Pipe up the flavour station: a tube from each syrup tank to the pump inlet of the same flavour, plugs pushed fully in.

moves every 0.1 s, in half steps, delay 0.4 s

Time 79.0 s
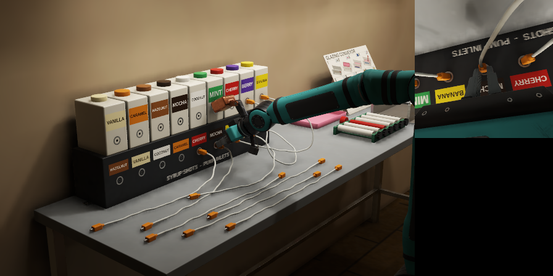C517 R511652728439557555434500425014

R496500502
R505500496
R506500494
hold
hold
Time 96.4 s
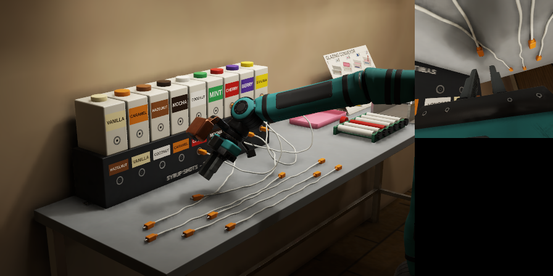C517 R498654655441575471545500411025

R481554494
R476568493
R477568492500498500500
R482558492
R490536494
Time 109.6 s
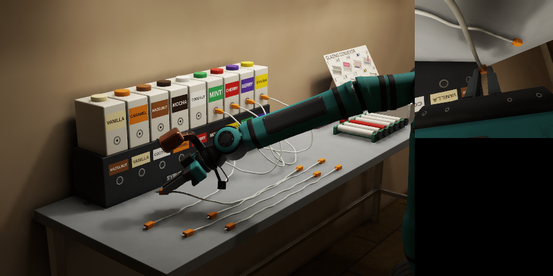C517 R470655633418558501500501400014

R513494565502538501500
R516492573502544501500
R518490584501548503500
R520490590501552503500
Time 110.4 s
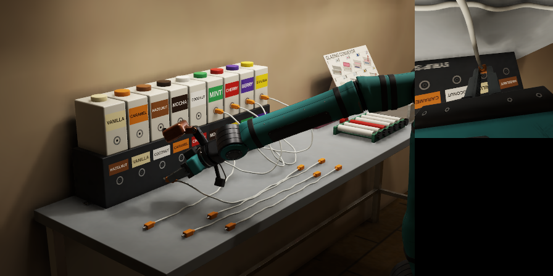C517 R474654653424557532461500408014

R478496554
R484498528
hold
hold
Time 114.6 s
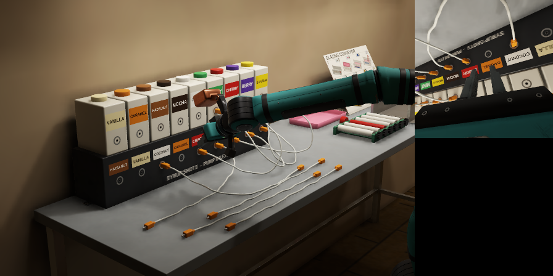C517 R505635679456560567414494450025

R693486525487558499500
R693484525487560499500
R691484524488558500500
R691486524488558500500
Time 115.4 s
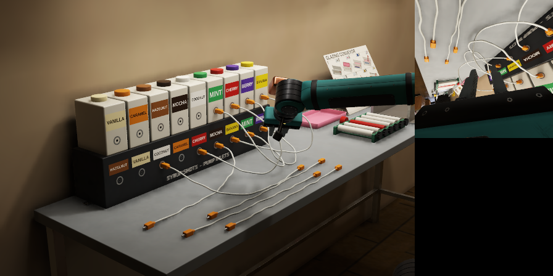C517 R560631689496569572401489505028

R497610581497522498500
R462614578
R454594564
R461568544
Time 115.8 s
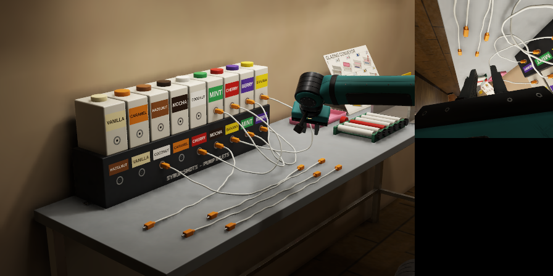C517 R587632694515574565406490533028

R476540526
hold
hold
hold
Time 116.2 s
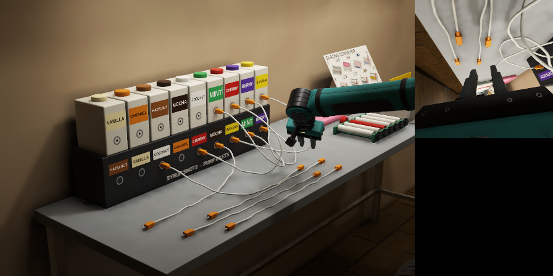C517 R584649706522575562410491542028

hold
hold
R500514507498494496500
R501532514496488491503
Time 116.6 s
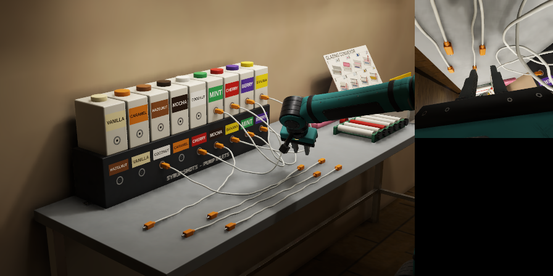C517 R581654710522575562410491542028

R503556523495484488500
R503570527494482487500
R505568524496486491500
R504558521
R505536512499496497500
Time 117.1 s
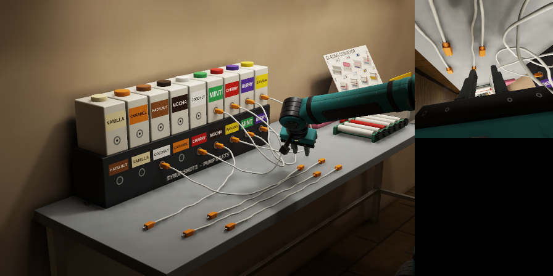C517 R581656711522575562409493540031

R504518505
hold
hold
hold
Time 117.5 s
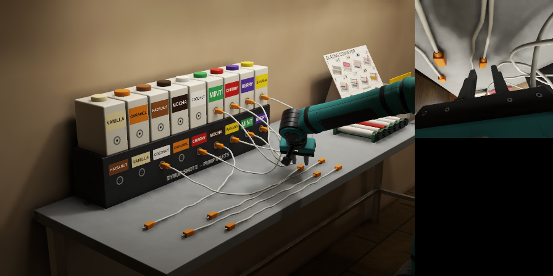C517 R581666715521576562406499533031

R501498498500500500488
R501500498
hold
R501500498500500500497
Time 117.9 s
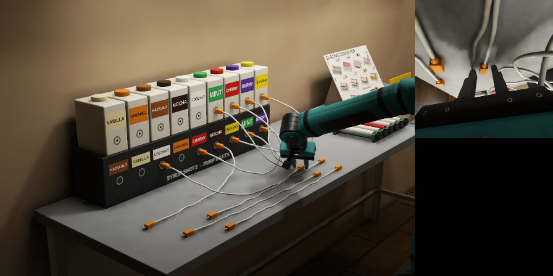C517 R581669715521576562405500532031

R501498498500500500493
hold
R502496501502500501493
R502496501502500501493
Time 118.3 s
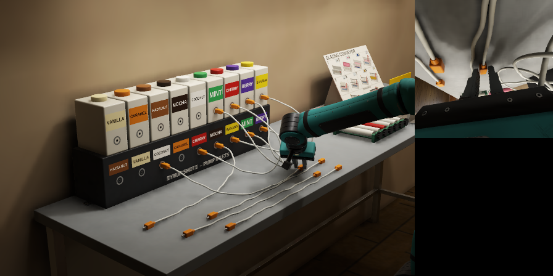C517 R581669715521576562405500532016

R502498501500500500493
R501498498
R501498498
hold
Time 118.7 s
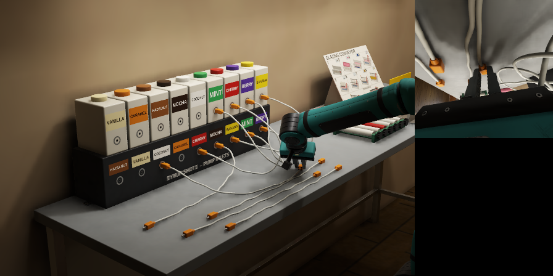C517 R581669715521575562405500532014

hold
R500478493
R498456487
R493420475
R491392467
R487368463500498500500
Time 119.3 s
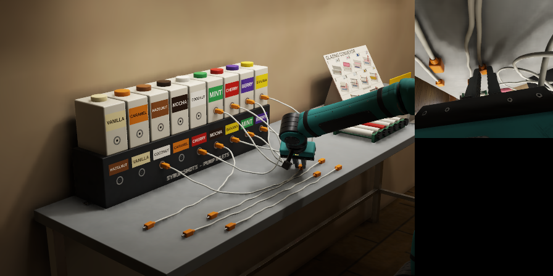C517 R581669715521576562405500532014

R482358460500496500500
R460356457500484500500
R434360455500468500500
R399376456500446500500
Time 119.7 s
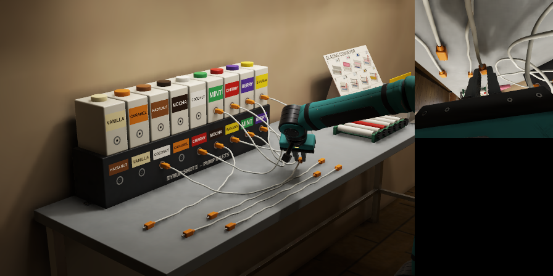C517 R580660713521575562405500532014

R370392458500426500500
R351406458501412503500
R340414457501404503500
R337418455501400503500
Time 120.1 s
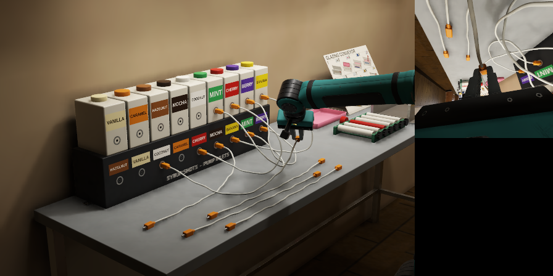C517 R575638706517575563403500526014

R336422457501400503500
R333434469501408503500
R334452488500418504500
R346484515500438504500
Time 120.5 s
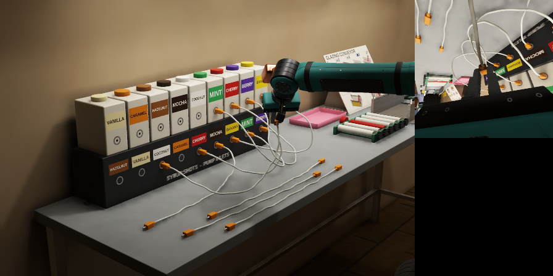C517 R554623700491576565401501485014

R361514542500458504500
R381540563501476503500
R399552571
R421550565
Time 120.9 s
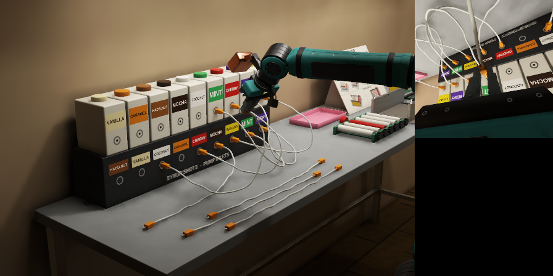C517 R529612694461576552420501439014

R442540552
R466524531
hold
hold
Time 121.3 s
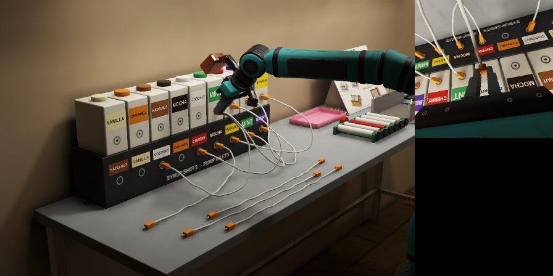C517 R507617703451576544433500426014

hold
hold
hold
R494498506
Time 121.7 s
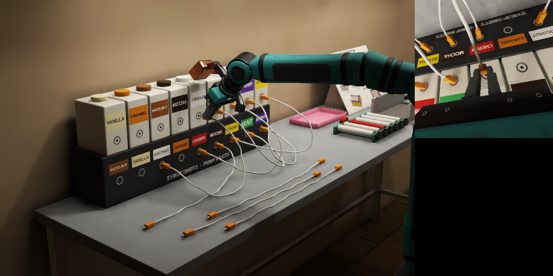C517 R501621708451575544433500425014

R488498514
R482498520
R478498522
R478496522
R478498522
R478498522
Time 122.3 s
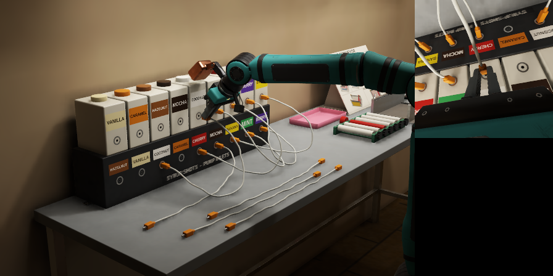C517 R499622709451575544433500425014

R482498520
R484500516
hold
hold
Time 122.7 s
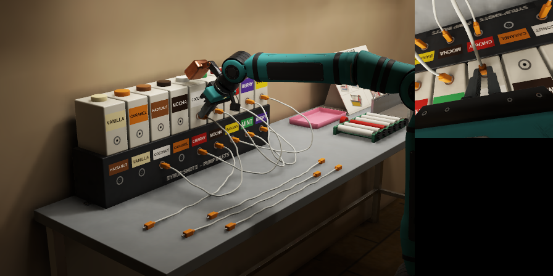C517 R497621711452576543434500425014

hold
R498500503
R504500498
R506500497
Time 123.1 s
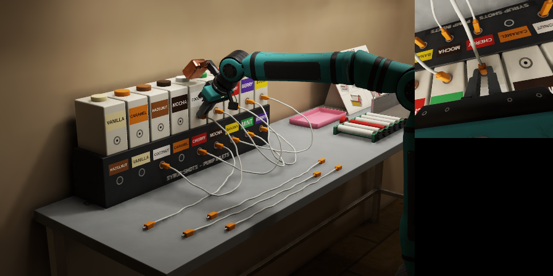C517 R496621712452577543433500425014

hold
hold
hold
R503500499500500500511
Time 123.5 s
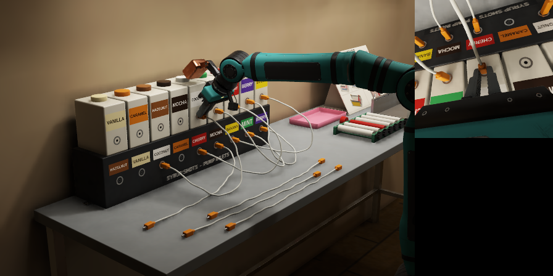C517 R496621712451576544433500425014

R503498499
R508482493
R519462483
R531434462500494500500
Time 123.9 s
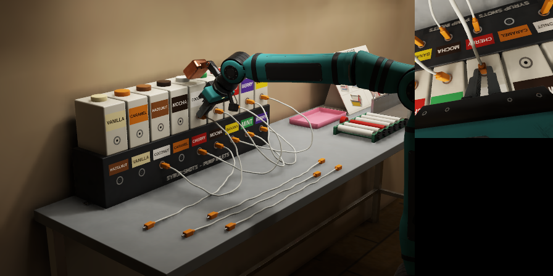C517 R496621712451575544434500425014

R541420436499486502500
R540448398499464506500
R535492363499442509500
R530534340500424512500
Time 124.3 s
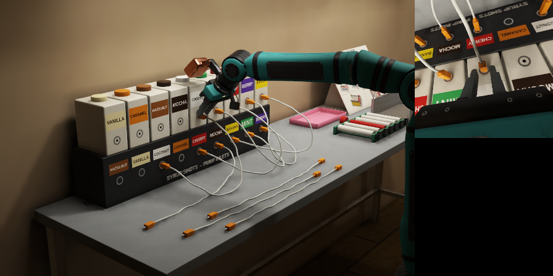C517 R497619711451575544434500425025

R528556327499414513500
R526564321498408515500
R526568321497406517500
R529568321497404517500
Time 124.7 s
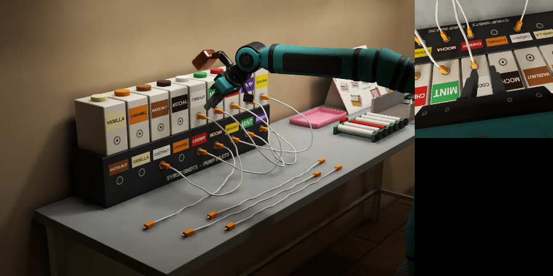C517 R503612695441574533449498414025

R532568320497404517500
R534568319497404517500
R536568320496404516500
R534572324497406514500
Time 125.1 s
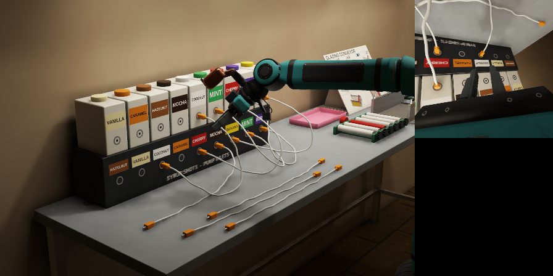C517 R507622668428569501495496400025

R529580337497412514500
R504594385497432510500
R480604438496454507500
R466594483
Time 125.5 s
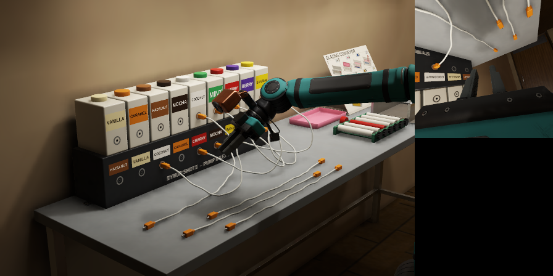C517 R513634638433563460550498413025

R467574506
R479544509
R490520506500498500500
hold
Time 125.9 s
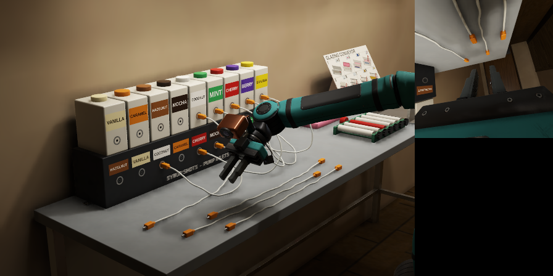C517 R513647624444559442572500431025

hold
hold
R496514495
R490532490500502500500
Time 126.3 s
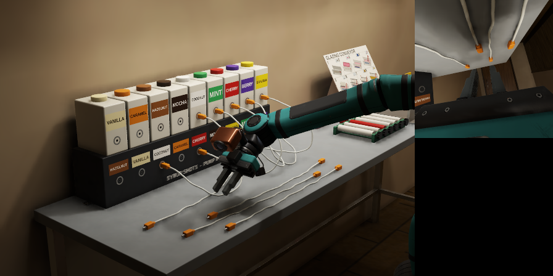C517 R509655625446559440574500433025

R482556483
R477568480
R478568478
R481556480
R491536488
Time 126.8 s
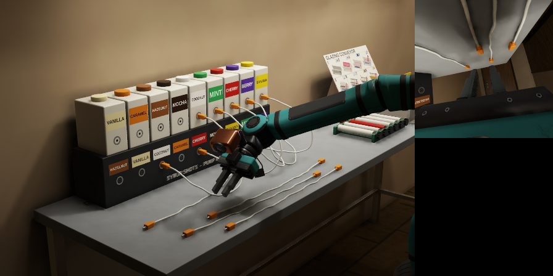C517 R509656624446559440574500433025

hold
hold
R501500498500500500475
hold
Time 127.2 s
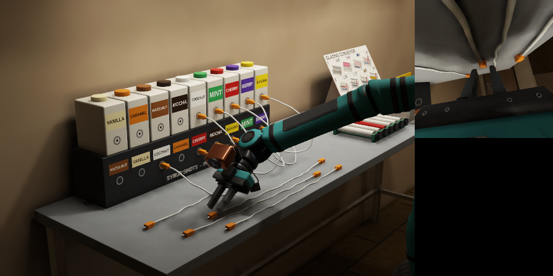C517 R505668621446559440574500433025

hold
hold
hold
hold
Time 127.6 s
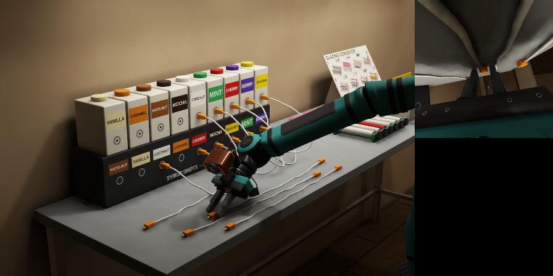C517 R504669621445559440574500433016

R505480503
R510460510500502500500
R510432531500512500500
R506418554501526503500
R492428586501550503500
R479450610501570503500
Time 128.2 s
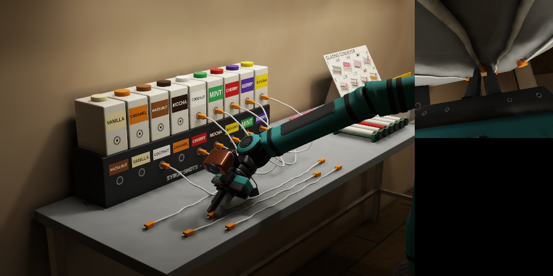C517 R504669621446559440574500433014

R470472625501586503500
R467482631501594503500
R470488633502596504500
R473490627502594504500
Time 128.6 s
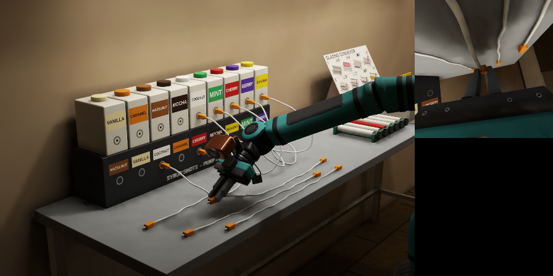C517 R505659627439559447566500425014

R480490608502580504500
R485490583502564504500
R488490565502548504500
R490492554502540504500
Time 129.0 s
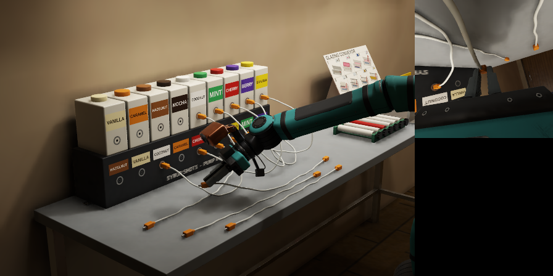C517 R499655647422559479526500403014

R492492551501538503500
R493494549501536503500
R492494546501534503500
R493494544501532503500
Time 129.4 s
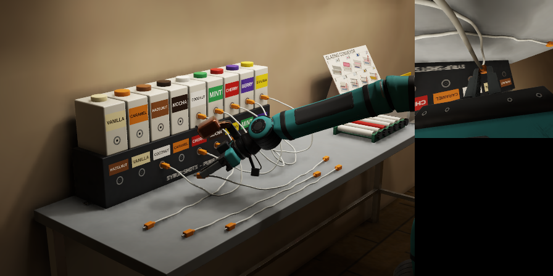C517 R496654663419558512486500401014

R494494543501532503500
R494492543502532501500
R496492544502532501500
R489492560502538501500
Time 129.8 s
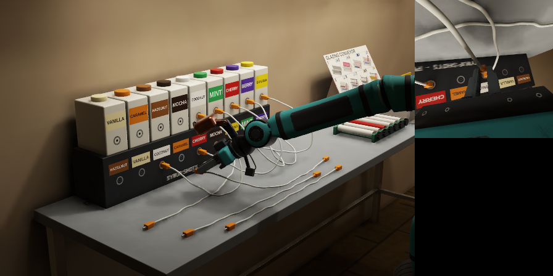C517 R495654669422557525469500405014

R477490584501548503500
R467490590501544503500
R462492578501532503500
R470494552
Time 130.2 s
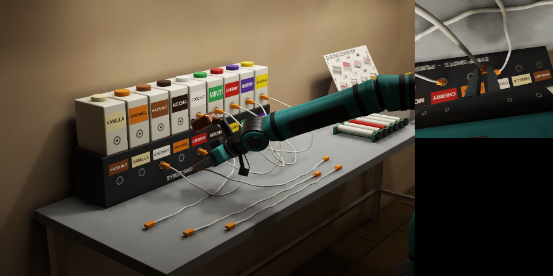C517 R493654676427557538454500411014

R482494527
hold
R498496503
hold
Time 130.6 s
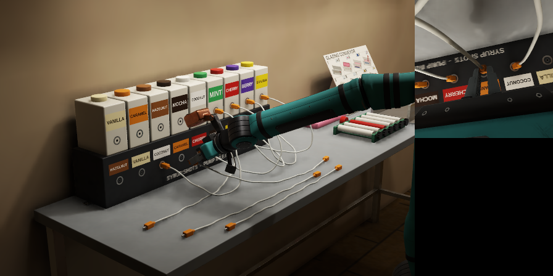C517 R488653689437556554435500424014

hold
hold
R495498504
R489500512
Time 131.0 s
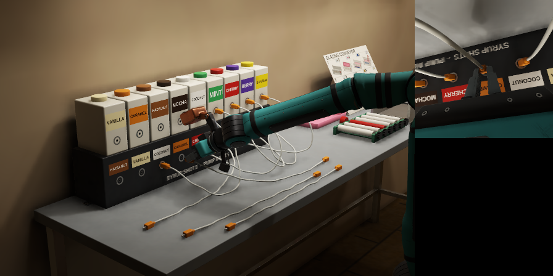C517 R486652691438556555434500425014

R481500517
R479500520
R479498520
R479498520
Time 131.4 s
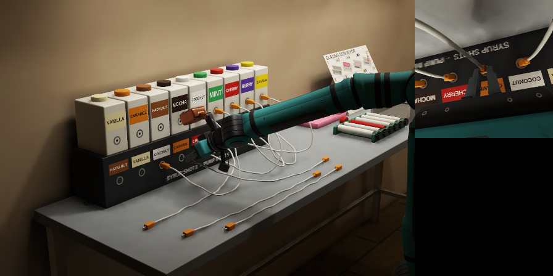C517 R486653692438556555434500425014

R479498520
R480498519
R484500516
hold
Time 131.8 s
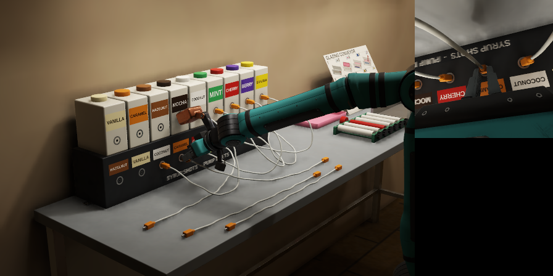C517 R483653694438556555434500425014

hold
hold
hold
R498500503
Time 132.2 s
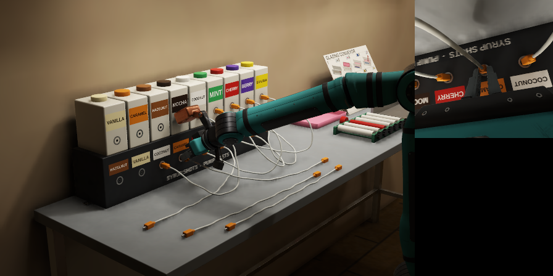C517 R482653695439557555434500425015

R505500496
R507500495
hold
hold
hold
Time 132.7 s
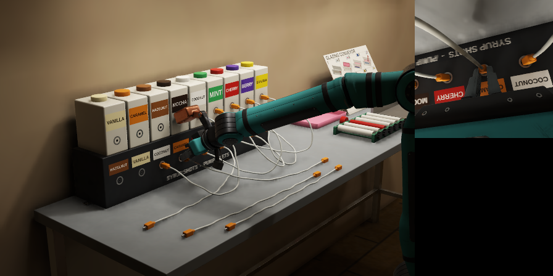C517 R482653695438557555434500425014

R503500499499500497511
R503496499
R509480492
R517460482
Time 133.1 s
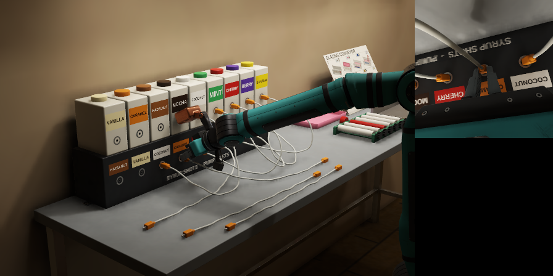C517 R482653695437555555434500425014

R524430458500492500500
R525414436501482498500
R510430414500468496500
R490460400501454491500
